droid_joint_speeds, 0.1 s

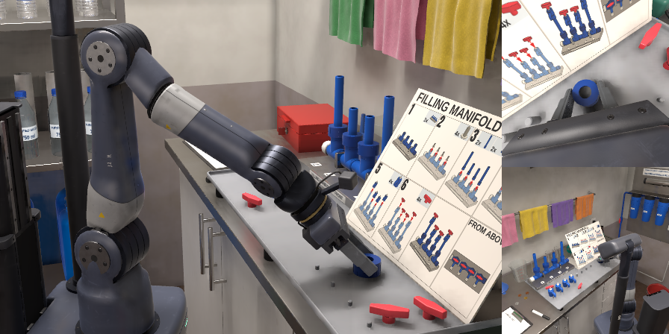R joints 14 11 106 34 24 -45, 533 -64 67, 70 6 -71, 8 -100 0, 45. Torso joints 385. Base. Camera 473 -1126 580, -12 94 -31, 99 13 -1

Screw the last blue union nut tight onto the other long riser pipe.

[-0.01, -0.01, -0.04, -0.07, 0.04, 0.08, 0.68, 0.000, 0.000, 0.000, 0.00]
